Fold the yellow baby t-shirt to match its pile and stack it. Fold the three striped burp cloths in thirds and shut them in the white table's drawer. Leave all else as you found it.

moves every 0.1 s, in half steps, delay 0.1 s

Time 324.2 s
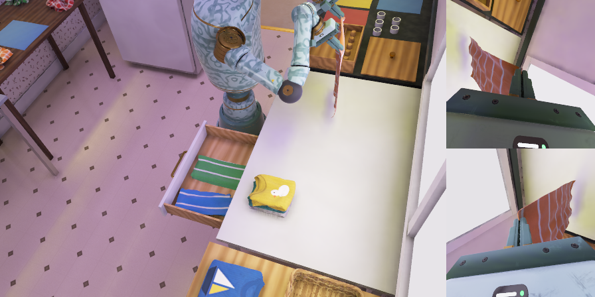C551 R590756566569571486430570515002e537764523 L602756620570571490569430485002e581736695

B494503448
B493503443
B493504438
B493504434
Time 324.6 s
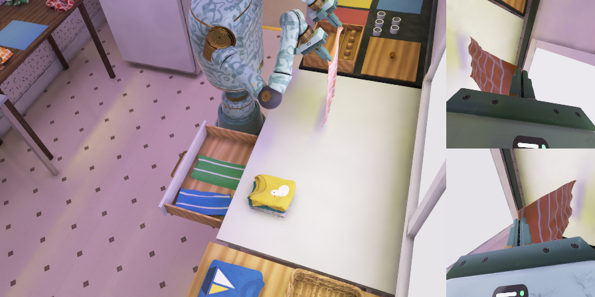C551 R576756551566571475434570526002e518764517 L596756602567571479566430474002e587736680

B492504430
B492504426
B491505423
B491505421
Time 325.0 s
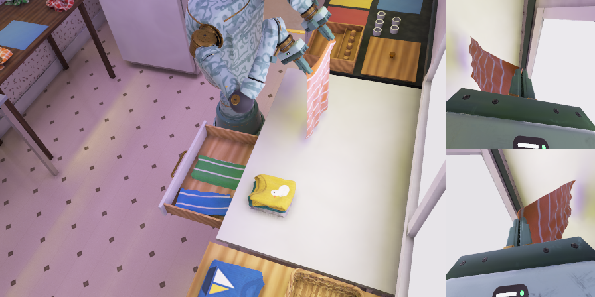C551 R554756535559571462441570539002e490764514 L584756581561571465559430461002e591736660

B491505418
B491505416
B490505414
B490505414
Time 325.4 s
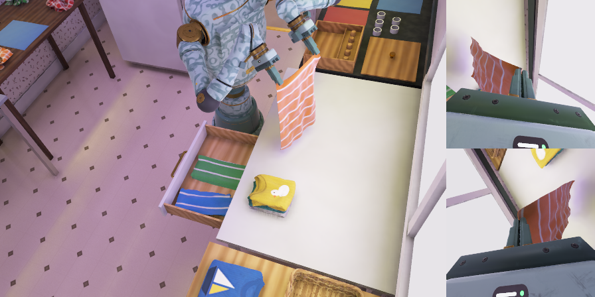C551 R525756523548571449452570553002e458764518 L565756561551571452548430448002e591736635

B490506413
B491506412
B491506412
B491505413
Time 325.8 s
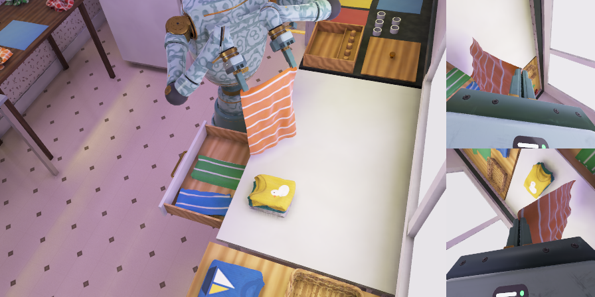C551 R488756519531571437469570564002e419764535 L537756543535571439531430436002e582736604

B490505414
B490505415
B491505417
B491505420
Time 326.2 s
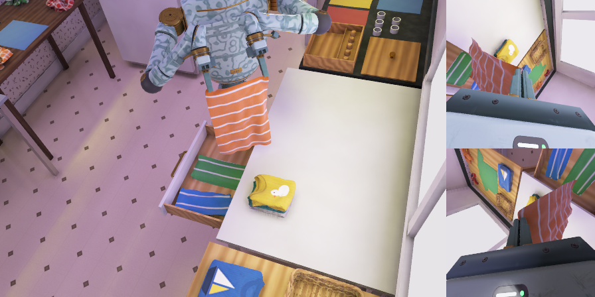C551 R455756524514571431486570570002e393764557 L509756535519571432514430430002e568736583

B491505422
B492505425
B492504428
B492504432
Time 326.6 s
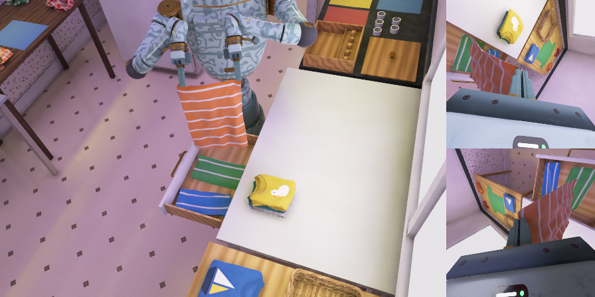C551 R431756533500571430500570571002e379764575 L486756534505571430500430429002e556736570

B493504436
R499498502 B494504441
B494503445
B494502450
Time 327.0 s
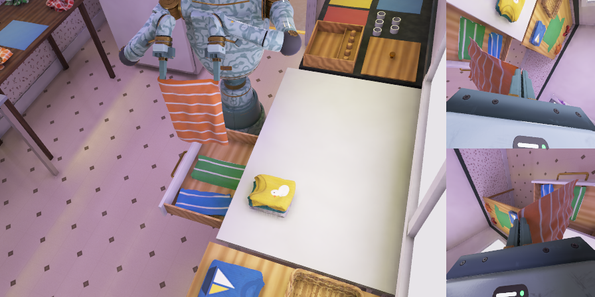C551 R411756546487571431513570570002e367764598 L465756536492571430487430430002e540736559

B495502455
B496502461
B496502466
B496502472
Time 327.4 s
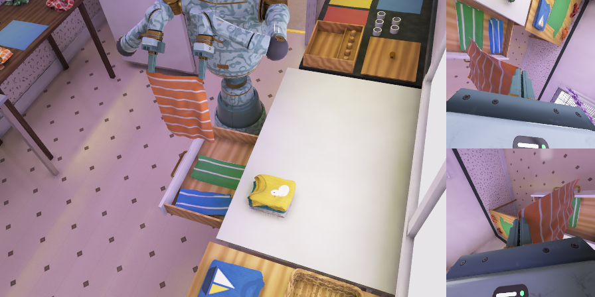C551 R399756557479571433522570568002e361764615 L451756541483571432478430433002e527736554

B497502478
B498501484
B499500490
hold
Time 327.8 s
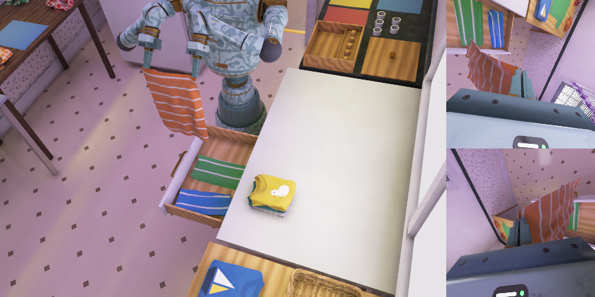C551 R394756563475571434526570566002e359764624 L444756544479571433474430434002e521736551

hold
hold
hold
hold
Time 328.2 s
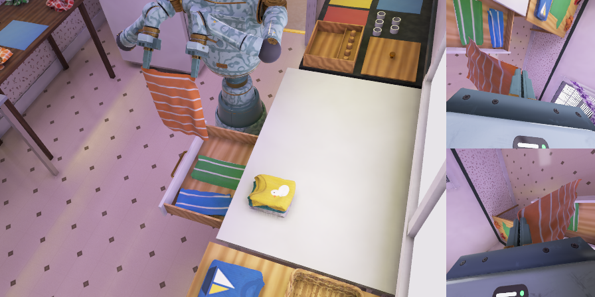C551 R393756564474571435526570566002e359764625 L444756543479571433474430434002e520736551

hold
hold
hold
R525500492 L523500492
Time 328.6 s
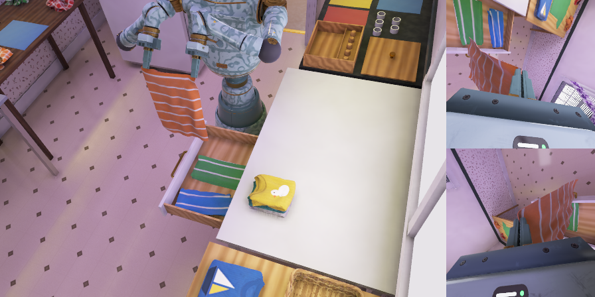C551 R393756563474571435526570566002e359764625 L444756543479571433474430434002e520736551

R550500483 L548500484
R576500472502498499500 L574502473502498499500
R591502465 L588504466e584522498
R591506463502498499500 L588506466502498499500e584532503
